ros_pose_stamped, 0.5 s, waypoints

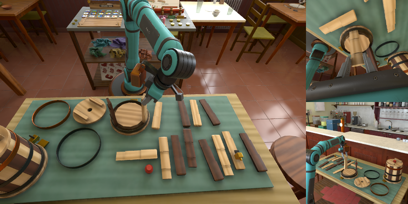R 624 342 203, 1 -47 -88, 100 2 0, 36. Base. Camera 1002 485 661, -62 -18 -76, -32 95 3
pose: {position: {x: 0.6242, y: 0.3419, z: 0.2029}, orientation: {x: 0.680, y: 0.693, z: -0.170, w: 0.173}}
gripper: {position: 0.0359}
base: {forward: 0.0000, left: 0.0000, turn_left: 0.000}

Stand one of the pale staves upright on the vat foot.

pose: {position: {x: 0.6243, y: 0.3419, z: 0.1951}, orientation: {x: 0.679, y: 0.692, z: -0.170, w: 0.174}}
gripper: {position: 0.0000}
base: {forward: 0.0000, left: 0.0001, turn_left: 0.000}
